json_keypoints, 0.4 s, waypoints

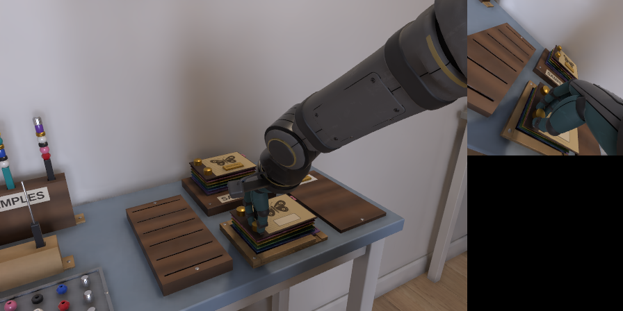R 493 -32 58, -1 1 -100, 95 -31 -1, 10, tips 12 28 104, 20 51 105, 5 49 105. Base. Camera 99 268 399, 77 -50 -40, -55 -84 -2
{"arm": {"points": [494.3, -33.2, 178.4, 478.7, -27.8, 58.6, 507.3, -37.1, 58.2], "thumb": [12.0, 27.7, 104.4], "index": [19.6, 51.5, 104.9], "middle": [4.9, 49.4, 105.5]}, "base": [0.0, 0.0, 0.000]}

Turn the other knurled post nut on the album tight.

{"arm": {"points": [495.0, -33.2, 179.2, 490.6, -23.8, 59.2, 498.7, -42.1, 59.2], "thumb": [13.7, 38.1, 101.4], "index": [18.8, 46.5, 103.3], "middle": [4.8, 44.1, 103.3]}, "base": [0.0, 0.1, 0.000]}
